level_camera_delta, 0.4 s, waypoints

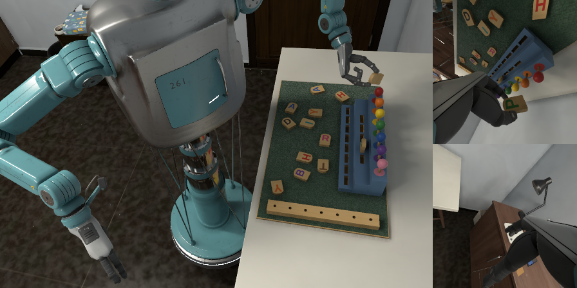R -364 849 356, 0 100 0, 53 0 -85, 96, tips 15 -12 123, 21 106 124, 4 106 125. L 403 851 922, 81 20 -56, 50 -74 46, 20, tips 15 -23 124, 15 -70 125, 6 -45 65. Camera 1086, -9 77 63, 99 12 0

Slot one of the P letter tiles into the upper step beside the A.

R500500500 L478512452458466543485t500495499i501505499m500500500
